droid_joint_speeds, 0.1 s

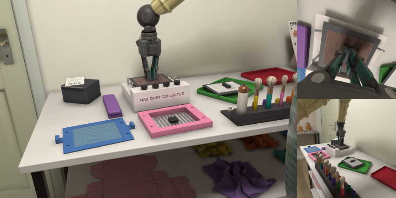R joints 129 20 32 94 -47 -55 63, 805 -143 97, 0 0 -100, -40 -92 0, 12. Torso joints 531. Base. Camera 41 513 387, 71 -60 -37, -65 -76 -4

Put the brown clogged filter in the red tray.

[0.06, 0.01, 0.01, 0.00, 0.03, -0.05, -0.03, 0.92, 0.001, 0.000, 0.000, 0.00]
